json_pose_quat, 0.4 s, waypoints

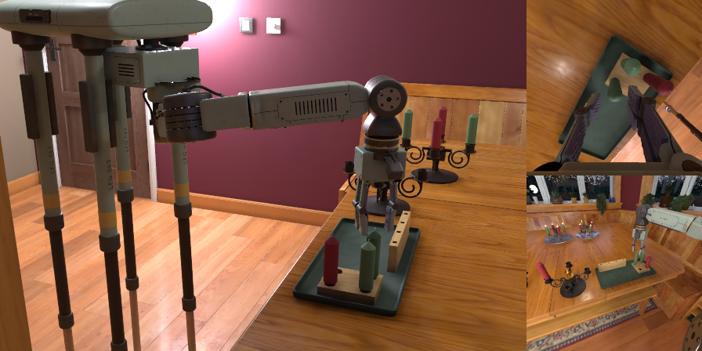R 798 -64 917, 0 0 -100, -74 -68 0, 44. Base. Camera 1164 -1002 1324, -53 79 -30, 83 56 0
{"arm": {"position": [0.798, -0.064, 0.917], "rotation": [0.000, -0.916, 0.402, 0.001], "gripper": 0.044}, "base": [0.000, 0.000, 0.000]}

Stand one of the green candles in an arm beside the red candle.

{"arm": {"position": [0.798, -0.065, 0.866]}}
